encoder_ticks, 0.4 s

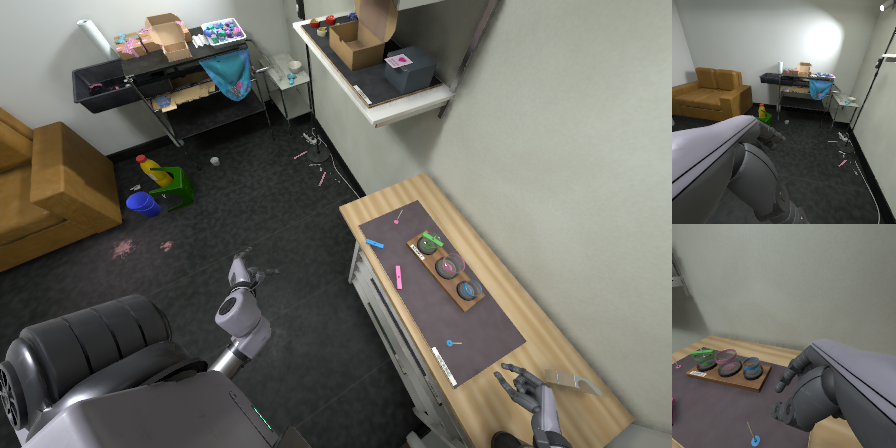R joints -22 40 116 41 -36 47, 434 -345 200, 23 59 -78, 94 -33 3, 4, tips 14 33 125, 22 60 126, 5 43 75, -11 40 66, -27 38 60. L joints -49 -7 132 -53 -56 122, 229 364 218, 62 7 -78, 11 -99 -1, 96, tips 15 12 123, 26 -105 124, 5 -106 125, -16 -106 122, -40 -102 103. Torso joints 748. Base. Camera 209 41 903, 36 30 -89, 64 -77 0
1798,2509,3368,2520,1640,2577,4,14,33,125,22,60,126,5,43,75,-11,40,66,-27,38,60,1496,1965,3546,1446,1409,3442,96,15,12,123,26,-105,124,5,-106,125,-16,-106,122,-40,-102,103,748,0,0,2048

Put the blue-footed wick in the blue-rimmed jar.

1795,2518,3369,2517,1625,2595,4,15,33,125,21,60,126,5,43,75,-11,40,67,-27,38,60,1496,1964,3546,1445,1409,3442,96,15,12,123,26,-105,124,5,-106,125,-16,-106,122,-40,-102,103,748,0,0,2048
